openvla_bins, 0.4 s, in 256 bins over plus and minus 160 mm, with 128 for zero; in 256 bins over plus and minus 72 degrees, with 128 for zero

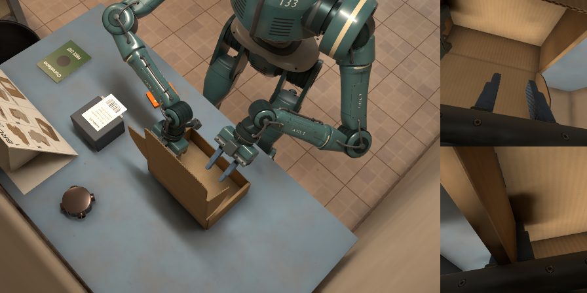R -176 35 1463, -30 59 75, 70 67 -25, 9. L -10 69 1310, -57 73 37, 70 67 -24, 40. Base. Camera 1359, 9 -44 -89

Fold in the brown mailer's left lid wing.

128 125 124 128 128 128 93 142 125 132 126 140 144 184 128 128 128
